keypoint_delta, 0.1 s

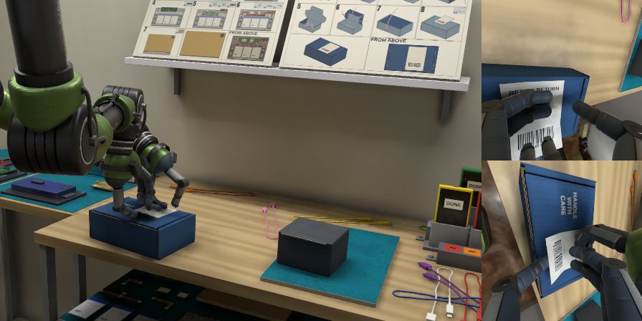R -210 387 1106, 24 87 43, 40 -49 77, 27, tips 0 -24 145, 12 19 146, -12 20 147. L -148 408 1145, 32 92 -22, 80 -39 -45, 26, tips 0 23 129, 12 -20 130, -12 -21 130. Base. Camera 1308, 1 24 97, 100 -5 0

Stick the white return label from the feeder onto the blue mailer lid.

R492497488495505491499503499t500498500i500500500m500500500 L497510501507494493501500498t500500500i500494503m500494503 B500500500
